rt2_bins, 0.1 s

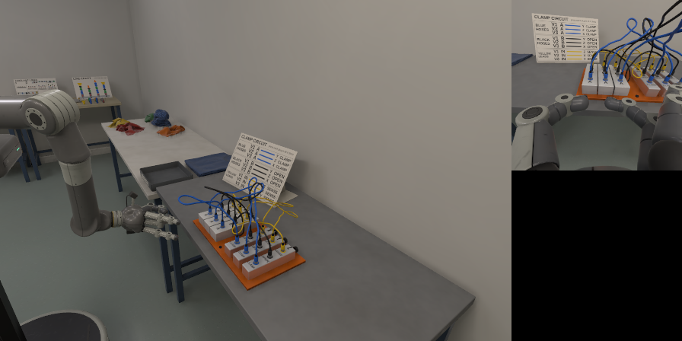R 638 -136 983, 97 14 -21, 15 -99 1, 25, tips 0 -25 157, 30 122 160, 0 23 160, -30 125 157. Base. Camera 537 -1163 1619, 39 83 -41, 91 -41 3

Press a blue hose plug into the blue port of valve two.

0 128 128 128 129 129 128 214 128 128 128 128 128 128 128 128 128 128 128 128 115 128 128
